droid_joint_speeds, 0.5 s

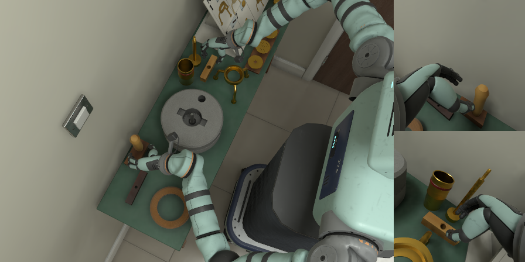R joints 37 69 -77 90 14 -22 108, 468 -358 833, 10 25 -96, 99 -14 7, 38, tips 13 14 104, 18 64 105, 4 64 105. L joints 39 22 -54 85 12 -77 153, 568 59 918, 52 -48 -71, -68 -73 0, 51, tips 12 -7 105, 18 -71 106, 4 -71 106. Torso joints 355. Camera 309 298 2119, 9 -28 -95, -95 -31 0

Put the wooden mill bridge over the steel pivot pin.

[-0.12, -0.28, 0.10, -0.30, -0.16, 0.05, -0.03, 0.61, 0.000, 0.004, 0.001, 0.000, -0.005, 0.000, 0.000, -0.004, 0.000, 0.00, 0.00, 0.00, 0.00, 0.00, 0.00, 0.00, 0.36, 0.000, 0.000, 0.000, 0.000, 0.000, 0.000, 0.000, 0.000, 0.000, 0.000]
